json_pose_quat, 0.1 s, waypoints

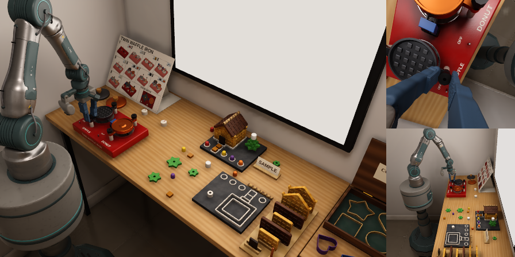R 378 211 102, 0 -1 -100, -98 -21 0, 24. Base. Camera -185 -1105 1139, 53 56 -63, 73 -68 0
{"arm": {"position": [0.378, 0.211, 0.102], "rotation": [0.002, 0.776, -0.630, 0.001], "gripper": 0.024}, "base": [0.000, 0.000, 0.000]}

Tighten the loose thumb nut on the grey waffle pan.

{"arm": {"position": [0.380, 0.223, 0.102], "rotation": [0.004, 0.383, -0.924, 0.002], "gripper": 0.011}}
